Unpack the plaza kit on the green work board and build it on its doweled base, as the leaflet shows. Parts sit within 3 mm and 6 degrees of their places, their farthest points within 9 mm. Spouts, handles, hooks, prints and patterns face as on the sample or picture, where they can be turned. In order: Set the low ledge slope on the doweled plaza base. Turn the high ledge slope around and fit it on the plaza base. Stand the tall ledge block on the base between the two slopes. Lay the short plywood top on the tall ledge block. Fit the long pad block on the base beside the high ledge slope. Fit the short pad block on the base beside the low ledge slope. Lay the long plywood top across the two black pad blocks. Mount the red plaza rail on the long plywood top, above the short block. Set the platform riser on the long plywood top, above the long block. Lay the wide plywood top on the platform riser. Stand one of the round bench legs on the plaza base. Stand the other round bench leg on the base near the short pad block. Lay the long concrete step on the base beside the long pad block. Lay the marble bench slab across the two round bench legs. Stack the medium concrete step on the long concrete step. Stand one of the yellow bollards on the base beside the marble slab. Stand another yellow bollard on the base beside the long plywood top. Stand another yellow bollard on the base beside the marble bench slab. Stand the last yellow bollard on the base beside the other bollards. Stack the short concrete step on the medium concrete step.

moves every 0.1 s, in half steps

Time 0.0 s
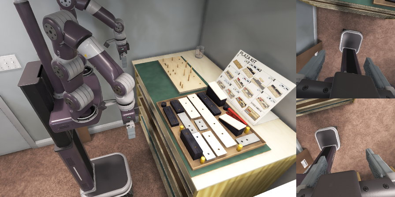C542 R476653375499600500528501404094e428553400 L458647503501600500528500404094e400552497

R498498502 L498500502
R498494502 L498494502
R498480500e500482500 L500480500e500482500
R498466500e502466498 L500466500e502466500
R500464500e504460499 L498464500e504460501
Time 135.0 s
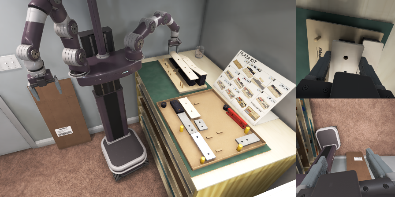C542 R374646423500600501412501452094e388546474 L555703638500600499596500527068e520608592

L501504496
L499506496500500498500
L498506498
L498506498
L498508498
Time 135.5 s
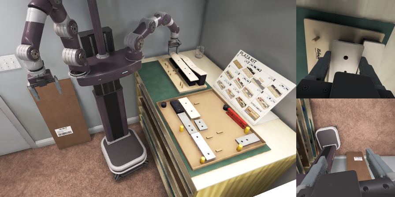C542 R374646423500600501412501452094e388546474 L555706638501600500596499528068e520609592

L498508498
L500508498
L500508498
L500510498
L500510498
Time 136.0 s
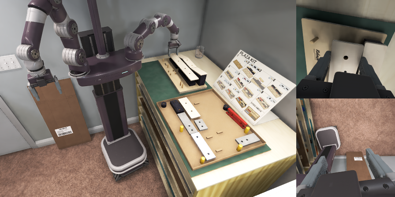C542 R374646423500600501412501452094e388546474 L555708638501600498596499528069e520612593

L500508498
hold
hold
hold
L498498498504500503510
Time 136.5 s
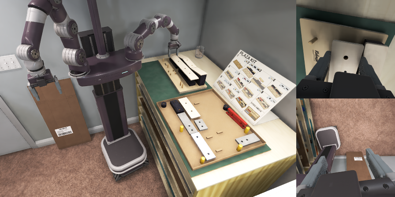C542 R374646423500600501412501452094e388546474 L555709638501600499596499528068e520613593

L498498498504500503508
hold
hold
L498498498
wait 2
L498486498
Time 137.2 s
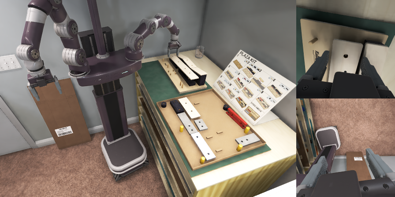C542 R374646423500600501412501452094e388546474 L555710638500600500596500528076e520613593

L499474496500500500467
L501470492
L504474484
L509484465
L513492447
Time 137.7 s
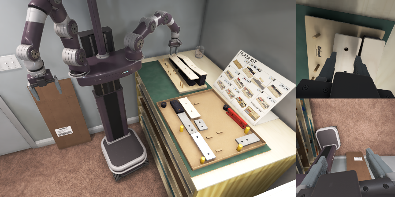C542 R374646423500600501412501452094e388546474 L556704635500600500596500528043e521606590

L516498438
L517498434
L519498432
L519496434
L517498434500498500500
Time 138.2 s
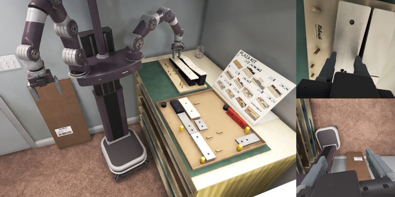C542 R374646422500600501412500452094e388546475 L561704618500600500596500528043e525599582

L517496434
L517498434
L517498434
L519498434
L518496438
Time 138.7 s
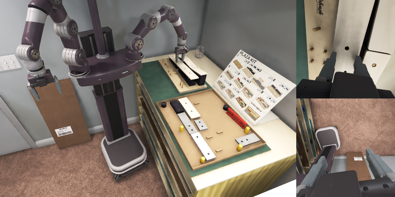C542 R374646422500600501412500452094e388546475 L566704601500600501596499529043e530594573

L513498449
L509498465
L502498482
L499498494
hold
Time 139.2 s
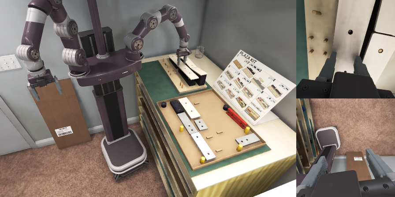C542 R374646422500600501412500452094e388546475 L568704593500600501596500529043e532592569

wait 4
L498498500
hold
hold
hold
L498500498
L498504498
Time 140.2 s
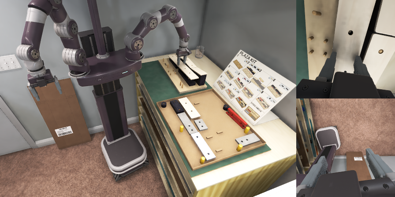C542 R374646422500600501412501452094e388546474 L568705593500600500596500529043e532593569

L500508498
L500510500
L498510500
L496510497
L496512497
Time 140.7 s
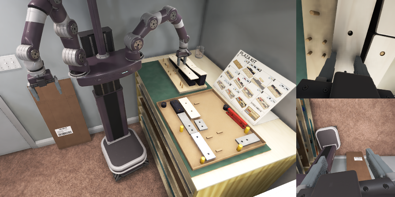C542 R374646422500600501412501452094e388546474 L568707594501600500596499529044e532595570

L498514498
L498520498
L498524498
L498524498
L498516498502502500500
